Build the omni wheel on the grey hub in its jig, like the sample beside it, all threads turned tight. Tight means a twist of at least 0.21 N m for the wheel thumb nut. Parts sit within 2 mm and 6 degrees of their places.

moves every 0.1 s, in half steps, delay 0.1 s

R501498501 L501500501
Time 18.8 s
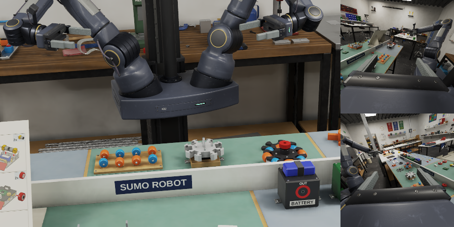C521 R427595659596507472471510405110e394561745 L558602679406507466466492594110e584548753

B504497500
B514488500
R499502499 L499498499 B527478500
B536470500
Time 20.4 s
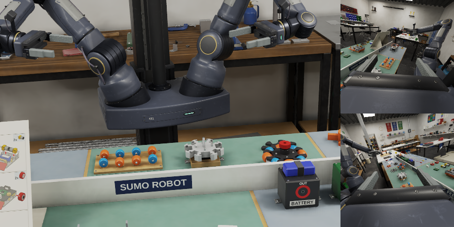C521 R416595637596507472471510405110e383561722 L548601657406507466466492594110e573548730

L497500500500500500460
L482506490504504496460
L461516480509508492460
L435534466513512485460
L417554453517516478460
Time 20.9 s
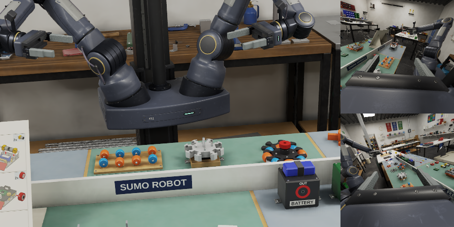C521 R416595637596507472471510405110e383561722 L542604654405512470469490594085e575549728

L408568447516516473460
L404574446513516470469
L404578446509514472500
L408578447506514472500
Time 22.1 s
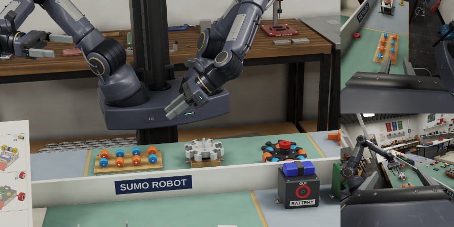C521 R416595637596507472471510405110e383561722 L486652621422562495490496599033e565568674

L461558483493502493500
L477542491
L490524499
L497512500
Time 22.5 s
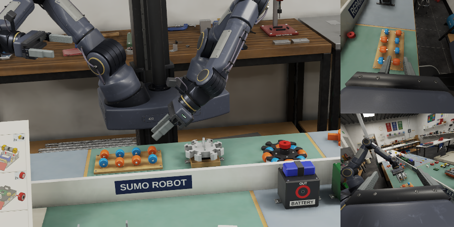C521 R416595637596507472471510405110e383561723 L479663618425566494492500600033e560574667

hold
L501502501
hold
hold
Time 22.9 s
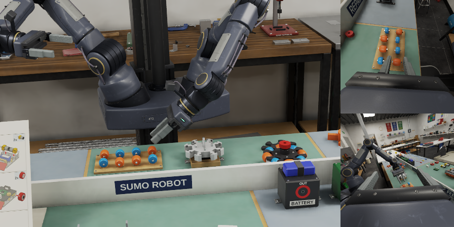C521 R416595637596507472471510405110e383561722 L478665617425566494492500600033e560575667

hold
hold
hold
L501496504
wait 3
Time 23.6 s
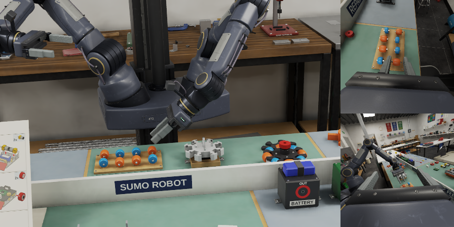C521 R416595637596507472471510405110e383561722 L478664618425566494492500600033e560574667

L497510503499506499500
L493520504499512499500
L491524503
L493520501
L496516501
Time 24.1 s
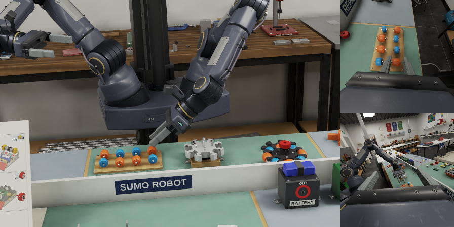C521 R416595637596507472471510405110e383561722 L477668618425566498497500600033e559577664

L497512503500500500495
L499508501
hold
L500502503
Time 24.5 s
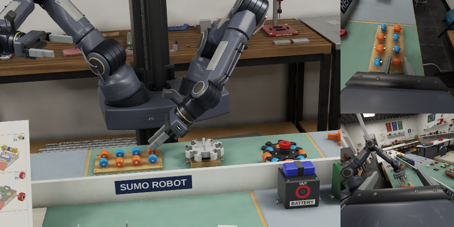C521 R416595637596507472471510405110e383561722 L476671618425566498497500600033e558579663

hold
L501498504500500500495
L503498503
L501498501500500500495
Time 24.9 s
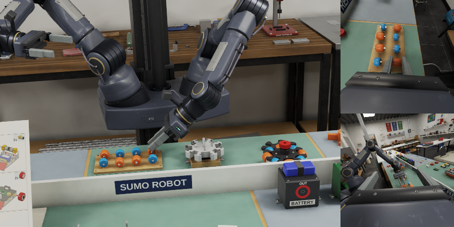C521 R416595637596507472471510405110e383561722 L476671618425566498497500600025e558579663

hold
L501498501500500500495
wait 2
L500490503
L504478501
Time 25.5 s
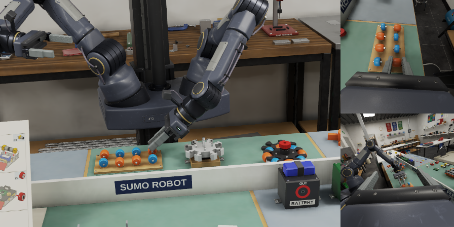C521 R416595637596507472471510405110e383561722 L476671618425566498497500600025e558579663

L521460499
L544446493
L576436489
L602436484500498500500
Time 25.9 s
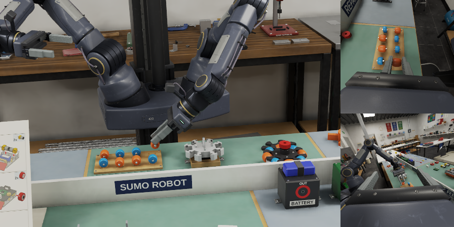C521 R416595637596507472471510405110e383561722 L480664617425566498497500600025e560574667

L620442480e552478544
L626452477500496500500
L626470477
L626488477500498500500
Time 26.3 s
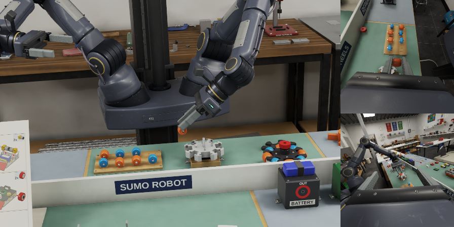C521 R416595637596507472471510405110e383561722 L506651612425566496495500600025e571569677

L608516481500498500500
L578538488
L544544493
L520540497
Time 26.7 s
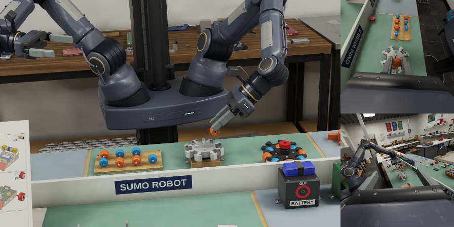C521 R416595637596507472471510405110e383561722 L526656608425566495494500600025e577575676

L504526501
L501514501
L501504501
hold
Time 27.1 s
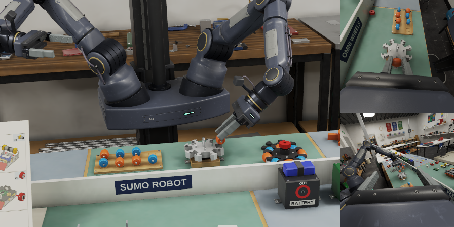C521 R416595637596507472471510405110e383561722 L527661608425566495494500600025e578577675

L500500503
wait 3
L501500501
L501506501
L501508501500498500500
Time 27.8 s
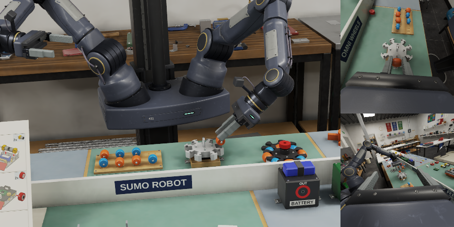C521 R416595637596507472471510405110e383561722 L527661608425566495494500600025e578577674

L501506501
L500502503
L500502503
L499504501
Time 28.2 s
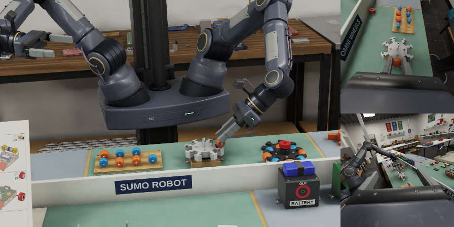C521 R416595637596507472471510405110e383561722 L527662608425566495493500600025e578578674

L501506501
L501508501
L501512501
L500510503
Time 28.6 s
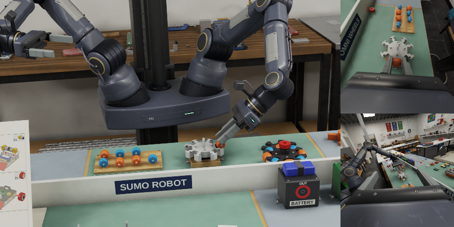C521 R416595637596507472471510405110e383561722 L527664608425566495493500600025e578578674

hold
hold
L501498501
hold
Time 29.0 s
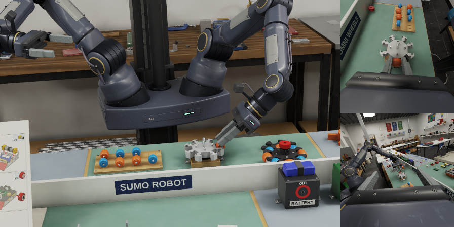C521 R416595637596507472471510405110e383561722 L527665608425566495493500600025e578579673

L501498501500500500510
L501498501500500500505
hold
hold
L500494503
